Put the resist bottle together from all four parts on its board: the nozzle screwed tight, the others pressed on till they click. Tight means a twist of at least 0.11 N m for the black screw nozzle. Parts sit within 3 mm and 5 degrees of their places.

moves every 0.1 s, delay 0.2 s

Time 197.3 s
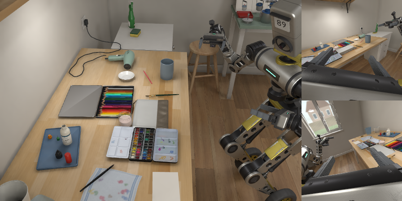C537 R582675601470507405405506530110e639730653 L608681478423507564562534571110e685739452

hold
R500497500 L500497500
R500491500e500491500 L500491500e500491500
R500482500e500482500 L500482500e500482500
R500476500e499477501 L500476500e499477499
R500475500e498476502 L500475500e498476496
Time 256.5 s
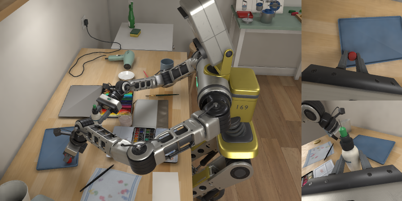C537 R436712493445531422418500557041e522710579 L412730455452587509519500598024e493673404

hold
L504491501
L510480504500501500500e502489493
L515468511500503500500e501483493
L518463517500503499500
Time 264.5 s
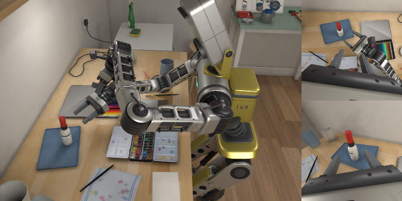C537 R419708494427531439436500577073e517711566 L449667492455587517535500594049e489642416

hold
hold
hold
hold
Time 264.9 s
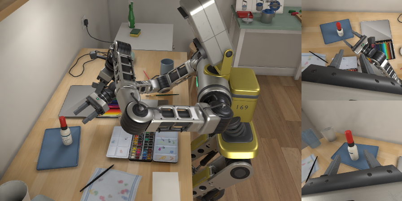C537 R419708494427531439436500577070e517711566 L449667492455587517535500594049e489642416

hold
hold
hold
hold
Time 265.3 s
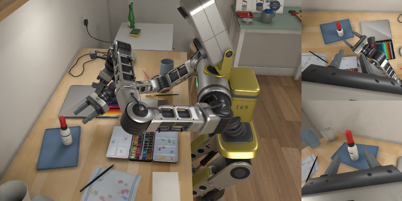C537 R419709494427531439436500577070e517711566 L449667492455587517535500594049e489642416

done
